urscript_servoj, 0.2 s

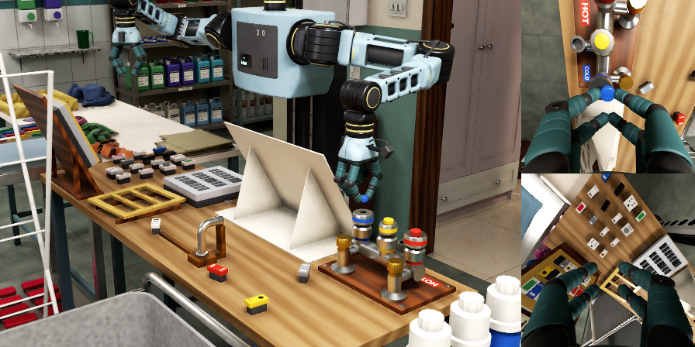R joints 143 100 -118 125 -82 115 74, 320 -400 355, 0 0 -100, -71 71 0, 27, tips 19 -22 131, 19 22 131, -19 22 131, -19 -22 131. L joints 99 130 -107 122 -101 84 -3, 216 524 185, 0 0 -100, 100 5 0, 15, tips 18 15 130, 19 -16 130, -19 -5 127, -19 7 128. Torso joints 845. Base. Camera 1207 1537 684, -56 -77 -31, -81 59 -1
servoj([2.4973, 1.7462, -2.0653, 2.1887, -1.4321, 1.9993, 1.2953]) # right
rq_move(193) # right
set_thumb([0.019, -0.022, 0.131]) # right
set_index([0.019, 0.022, 0.131]) # right
set_middle([-0.019, 0.022, 0.131]) # right
set_ring([-0.019, -0.022, 0.131]) # right
servoj([1.7222, 2.2681, -1.8707, 2.1380, -1.7554, 1.4656, -0.0516]) # left
rq_move(221) # left
set_thumb([0.018, 0.015, 0.130]) # left
set_index([0.019, -0.016, 0.130]) # left
set_middle([-0.019, -0.005, 0.127]) # left
set_ring([-0.019, 0.007, 0.128]) # left
set_torso([0.845])
set_base([0.000, 0.000, 0.0000])

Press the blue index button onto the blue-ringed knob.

servoj([2.4971, 1.7456, -2.0656, 2.1890, -1.4321, 1.9983, 1.2960]) # right
servoj([1.7033, 2.3019, -1.9080, 2.1658, -1.7752, 1.4285, -0.0214]) # left
rq_move(254) # left
set_thumb([0.018, 0.005, 0.127]) # left
set_index([0.019, -0.001, 0.125]) # left
set_middle([-0.019, 0.001, 0.124]) # left
set_ring([-0.019, 0.001, 0.125]) # left
